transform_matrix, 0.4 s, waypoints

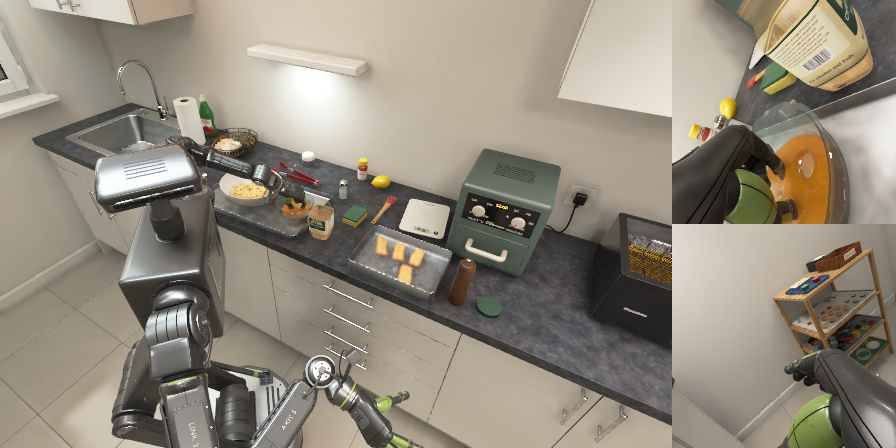R 486 -420 110, 90 -4 -43, -4 -100 0, 96, tips 15 -12 123, 21 106 124, 4 106 126, -13 107 121, -27 101 104. L 355 489 25, 11 25 -96, -99 12 -8, 8, tips 13 -30 124, 16 -61 125, 7 -44 69, -10 -41 61, -21 -40 55. Base. Camera 255 -701 911, 16 76 -63, 98 -21 1
right matrix: 0.427 -0.044 0.903 0.486 -0.020 -0.999 -0.039 -0.420 0.904 -0.002 -0.428 0.110; gripper: 0.096; thumb: 0.015 -0.012 0.123; index: 0.021 0.106 0.124; middle: 0.004 0.106 0.126; ring: -0.013 0.107 0.121; little: -0.027 0.101 0.104
left matrix: -0.097 -0.989 0.113 0.355 -0.961 0.123 0.248 0.489 -0.259 -0.085 -0.962 0.025; gripper: 0.008; thumb: 0.013 -0.030 0.124; index: 0.016 -0.061 0.125; middle: 0.007 -0.044 0.069; ring: -0.010 -0.041 0.061; little: -0.021 -0.040 0.055
base: 0.000 0.000 0.000

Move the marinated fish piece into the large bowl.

right matrix: 0.428 -0.044 0.902 0.486 -0.020 -0.999 -0.039 -0.419 0.903 -0.001 -0.429 0.110; thumb: 0.015 -0.013 0.123; middle: 0.004 0.106 0.125; ring: -0.013 0.106 0.122; little: -0.028 0.104 0.102
left matrix: -0.107 -0.991 0.079 0.354 -0.950 0.125 0.286 0.486 -0.293 -0.045 -0.955 0.042; gripper: 0.000; thumb: 0.015 -0.034 0.124; index: 0.016 -0.057 0.124; middle: 0.006 -0.044 0.068
